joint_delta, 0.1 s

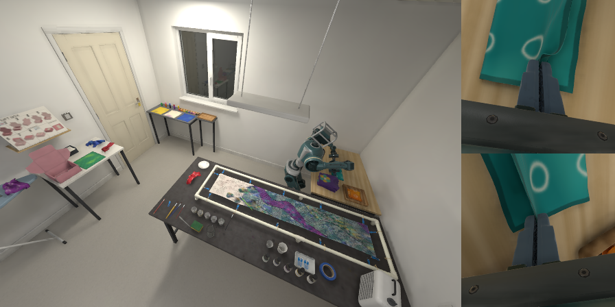R joints 107 -6 -125 106 -119 61 35, 417 68 844, 52 7 -85, 85 -1 53, 2. L joints 80 83 -106 105 127 -37 -106, 433 314 838, 34 -61 -71, -90 1 -43, 2. Torso joints 354. Base. Camera -397 -1627 2221, -24 71 -66, 93 37 6

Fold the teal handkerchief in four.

R494493495503487507513499 L493503498505499510493501
